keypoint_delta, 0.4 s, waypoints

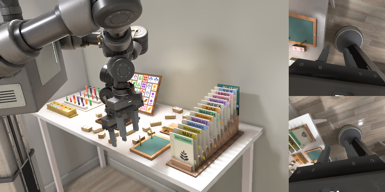R -90 382 759, 0 100 0, -74 0 -67, 45. L -160 521 947, 0 100 0, -70 1 -71, 44. Base. Camera 1452, -4 33 94, 99 11 0

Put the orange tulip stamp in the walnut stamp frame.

R502500502500500500500500500 L501500502500501499500501499 B523502598
